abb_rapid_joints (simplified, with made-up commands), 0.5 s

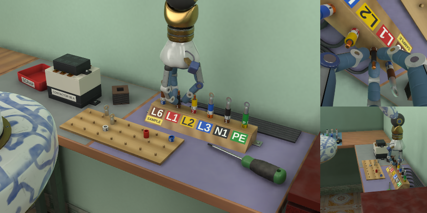R joints 12 53 14 90 -17 40 -106, 578 -26 778, 0 0 -100, -42 91 0, 14, tips 0 -15 145, 13 7 145, -12 8 145. Torso joints 519. Base. Camera -151 -544 1243, 69 54 -48, 62 -78 1
MoveAbsJ [12.3,52.6,13.6,89.6,-17.0,39.6,-105.6], v10, fine, tool0;
g_MoveTo 13.6;
Set_thumb [0.0,-15.4,145.4];
Set_index [12.7,7.0,145.4];
Set_middle [-12.1,8.0,145.3];
Set_torso [518.7];
Set_base [0.0,0.0,0.0];

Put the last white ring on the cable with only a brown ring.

MoveAbsJ [13.2,42.6,17.0,98.7,-17.6,41.5,-109.1], v150, fine, tool0;
g_MoveTo 17.7;
Set_thumb [0.0,-16.3,146.4];
Set_index [14.8,8.1,146.4];
Set_middle [-14.6,8.9,146.5];
